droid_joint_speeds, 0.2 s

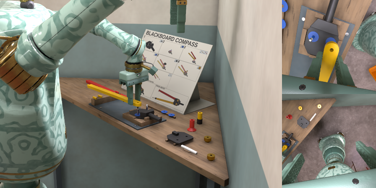R joints 140 17 -105 76 -94 124 -161, 472 -86 444, 0 0 -100, -10 -100 0, 110. L joints 93 63 -103 118 107 -91 28, 413 290 84, 0 0 -100, -83 -56 0, 27. Torso joints 327. Base. Camera 169 -1223 662, 17 93 -34, 98 -17 0

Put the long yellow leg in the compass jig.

[0.00, 0.00, 0.00, 0.00, 0.00, 0.00, 0.00, 0.00, -0.05, 0.00, 0.00, -0.03, -0.06, 0.05, -0.04, 0.83, 0.000, 0.000, 0.000, 0.00]
